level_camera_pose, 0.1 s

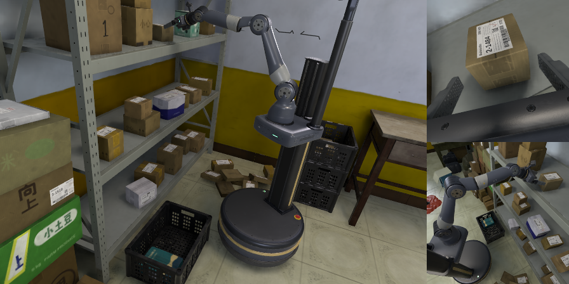R -225 163 1769, -75 41 52, 57 0 82, 110. Camera 1517, 5 45 89, 99 -12 0
R444541692425541552557500582110

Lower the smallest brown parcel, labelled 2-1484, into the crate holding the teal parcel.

R442543693425541552557500582110
